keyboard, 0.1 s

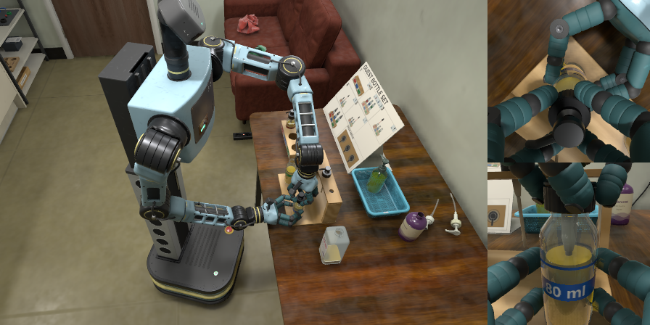R 201 1078 724, 98 4 20, 20 1 -98, 34, tips 19 -25 130, 19 25 130, -19 24 130, -19 -26 131. L 208 1008 725, 0 100 -1, -77 1 63, 12, tips 23 11 130, 19 -16 131, -19 -6 127, -19 9 129. Base. Camera 1132, 0 75 66, 100 0 0

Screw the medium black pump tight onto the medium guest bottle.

R> x15 L> q3 z9 thumb -1 1 1 middle 0 -2 1
